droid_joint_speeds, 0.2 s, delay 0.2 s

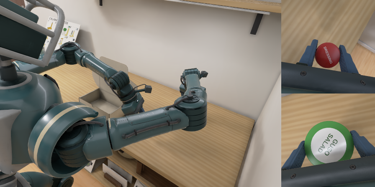R joints 102 40 -108 68 -95 56 -148, 686 -308 97, 54 -1 -84, -2 -100 0, 92. L joints 99 -5 -94 93 -98 56 -148, 377 -222 92, 19 -51 -84, -94 -34 -1, 44. Torso joints 271. Base. Camera -145 -535 597, 72 47 -51, 59 -81 8

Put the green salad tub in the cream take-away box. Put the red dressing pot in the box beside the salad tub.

[0.21, 0.08, -0.06, 0.92, -0.36, 0.34, 1.13, 0.22, 0.15, 0.66, -0.03, 0.77, -0.22, 0.17, 0.71, 0.64, 0.001, 0.000, 0.000, 0.00]
